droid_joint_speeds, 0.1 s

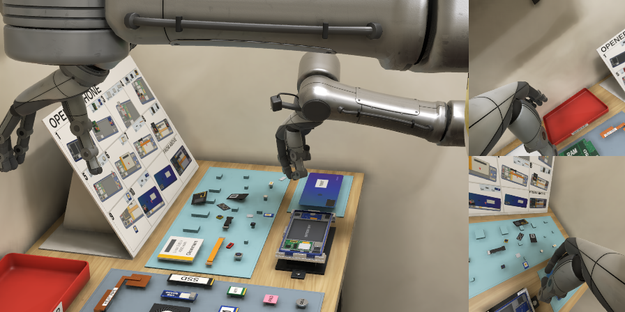R joints -10 32 1 116 13 -91 65, 415 -502 89, -11 23 -97, 53 -81 -25, 1, tips 18 38 122, 19 64 123, 7 47 80, -11 43 71. L joints 89 32 -83 85 -123 70 -100, 673 -27 310, 0 0 -100, -100 0 0, 104, tips 9 10 133, 25 -112 135, 6 -113 135, -11 -113 131. Torso joints 882. Base. Camera 195 876 736, 22 -89 -39, -97 -23 -2

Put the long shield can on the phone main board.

[0.08, 0.41, 0.20, -0.69, 0.62, 0.77, -0.89, 0.97, 0.000, 0.000, 0.000, 0.000, 0.000, 0.000, 0.000, 0.000, 0.000, 0.000, 0.000, 0.000, 0.00, 0.00, 0.00, 0.01, 0.00, 0.00, 0.00, 0.00, 0.000, 0.000, 0.000, 0.000, 0.000, 0.000, 0.000, 0.000, 0.000, 0.000, 0.000, 0.000, 0.000, 0.000, 0.000, 0.00]
